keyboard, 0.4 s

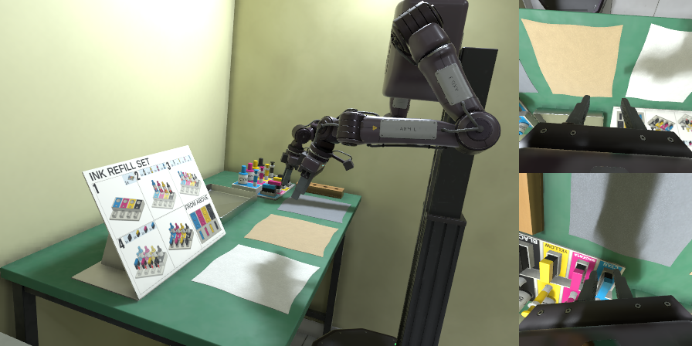R 142 423 1569, -22 97 6, 4 7 -100, 28. L 147 328 1102, -31 94 14, -40 0 -92, 55. Base. Camera 499, 2 25 97, 100 -9 0

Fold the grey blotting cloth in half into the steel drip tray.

R> d63 f10 w6 i2 q26 l6
